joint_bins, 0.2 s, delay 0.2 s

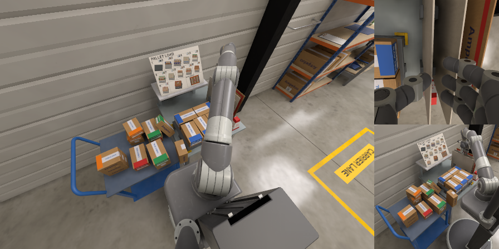R joints 35 63 -8 43 -24 80 27, 659 -509 336, 1 -19 -98, 5 -98 19, 15, tips 0 -20 176, 30 18 178, 0 18 178, -30 18 178. Torso joints 844. Base. Camera 5 126 1002, 51 -24 -82, -42 -91 0

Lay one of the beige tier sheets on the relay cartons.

128 133 129 125 131 123 131 27 128 128 128 128 128 128 128 128 128 128 128 128 128 128 128 128
